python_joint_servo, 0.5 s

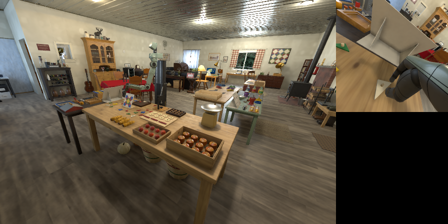R joints 37 12 91 -32 -84 60, 446 -404 90, 0 0 -100, -17 -99 0, 10, tips 19 36 149, 21 77 150, 8 52 90, -13 48 80. Torso joints 758. Base. Camera 1854 1596 756, -76 -53 -38, -59 81 3
arm.servo_j([0.650, 0.207, 1.583, -0.566, -1.473, 1.054])
arm.gripper.move(0.010)
arm.move_thumb(0.019, 0.036, 0.149)
arm.move_index(0.021, 0.077, 0.150)
arm.move_middle(0.008, 0.052, 0.090)
arm.move_ring(-0.013, 0.048, 0.080)
torso.move(0.758)
base.move(0.000, 0.000, 0.000)

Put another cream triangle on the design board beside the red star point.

arm.servo_j([0.686, 0.232, 1.452, -0.569, -1.356, 1.086])
arm.move_thumb(0.019, 0.035, 0.149)
arm.move_index(0.020, 0.077, 0.150)
arm.move_ring(-0.013, 0.048, 0.079)
